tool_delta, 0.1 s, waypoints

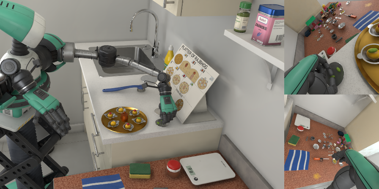R -264 564 759, 0 100 0, 96 0 -28, 96, tips 15 -12 123, 21 106 124, 4 106 125, -13 107 122, -28 104 102. L 154 812 1154, 0 100 3, -23 -3 97, 0, tips 18 -35 106, 19 -54 108, 7 -44 69, -10 -41 62, -21 -40 56. Base. Camera 813, 3 50 87, 100 -6 0

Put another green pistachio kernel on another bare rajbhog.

R500500500t500500500 L515501465499500490501t500498499i500502498m500500500r500500500l500500500 B500500500
